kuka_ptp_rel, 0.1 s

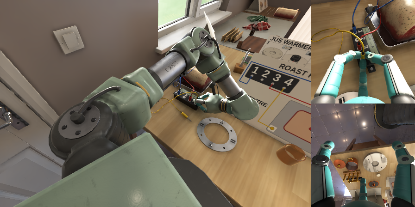R joints 112 81 -85 118 -132 146 97, 334 -431 1123, 0 0 -100, 42 91 0, 142, tips 0 -82 147, 71 41 147, -71 41 147. L joints 95 23 -131 93 119 -128 -33, 506 341 916, 2 81 -58, 87 27 41, 9, tips 0 11 146, 11 -6 145, -12 -7 144. Torso joints 391. Base. Head 57 48. Camera 68 64 1424, 37 56 -74, 83 -55 0

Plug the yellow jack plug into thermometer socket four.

L: PTP_REL {A1 0.00, A2 1.05, A3 1.02, A4 0.51, A5 -0.72, A6 0.69, A7 -0.90}
L: GRIP(7.4)
L: SET_thumb({thumb_x 0.0, thumb_y -2.0, thumb_z -2.0})
L: SET_index({index_x -2.4, index_y 1.2, index_z -3.0})
L: SET_middle({middle_x 2.7, middle_y 1.6, middle_z -1.6})
